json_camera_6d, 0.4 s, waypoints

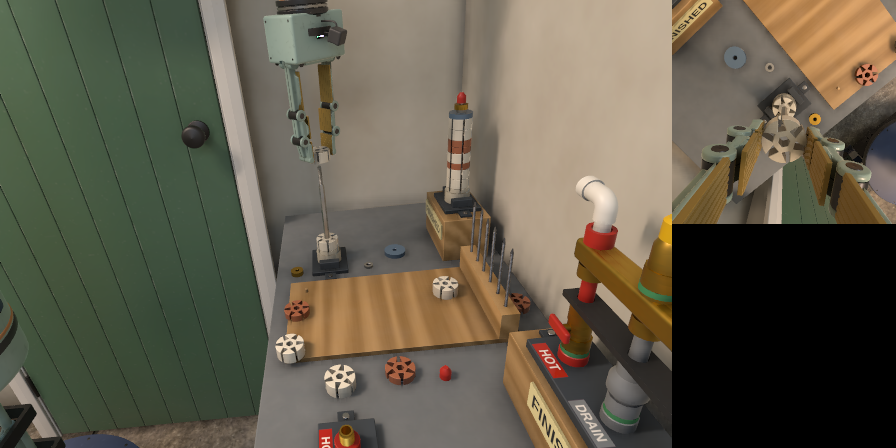R -38 -157 858, 8 88 47, -72 38 -59, 46. Base. Camera 534, -9 -88 -46
{"arm": {"position": [-0.038, -0.157, 0.858], "rotation": [0.692, 0.286, -0.663, -0.717, 0.378, -0.585], "gripper": 0.046}, "base": [0.000, 0.000, 0.000]}

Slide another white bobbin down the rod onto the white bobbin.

{"arm": {"position": [-0.027, -0.042, 0.918], "rotation": [0.698, 0.283, -0.658, -0.711, 0.381, -0.591], "gripper": 0.042}, "base": [0.000, 0.000, 0.000]}
